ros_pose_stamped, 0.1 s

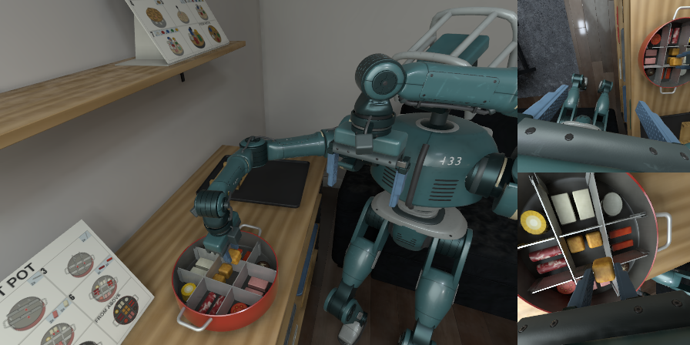R 508 -350 128, -22 -6 -97, -94 -26 23, 33. L 413 -52 403, 0 0 -100, 0 -100 0, 110. Base. Camera 878 92 725, -65 -56 -52, -62 78 -6
right_pose: {position: {x: 0.5075, y: -0.3495, z: 0.1282}, orientation: {x: 0.790, y: -0.603, z: -0.072, w: 0.091}}
right_gripper: {position: 0.0334}
left_pose: {position: {x: 0.4132, y: -0.0519, z: 0.4030}, orientation: {x: -1.000, y: 0.000, z: 0.000, w: 0.000}}
left_gripper: {position: 0.1100}
base: {forward: 0.0000, left: 0.0000, turn_left: 0.000}

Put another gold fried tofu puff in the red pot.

right_pose: {position: {x: 0.5084, y: -0.3500, z: 0.1137}, orientation: {x: 0.789, y: -0.603, z: -0.071, w: 0.090}}
right_gripper: {position: 0.0318}
left_pose: {position: {x: 0.4132, y: -0.0518, z: 0.4030}, orientation: {x: -1.000, y: 0.000, z: 0.000, w: 0.000}}
